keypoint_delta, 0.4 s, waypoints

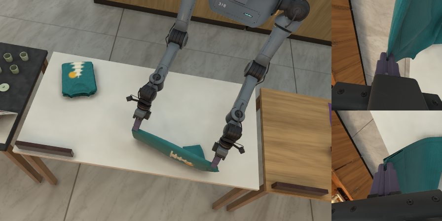R 7 1335 623, -23 83 -51, 34 56 76, 4. L 405 1334 441, -23 83 -51, 34 56 76, 4. Base. Camera 1555, 11 87 48, 99 -12 0

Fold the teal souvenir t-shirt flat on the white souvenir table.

R512471528504504506501499499 L513471527500499501503505507 B500500500
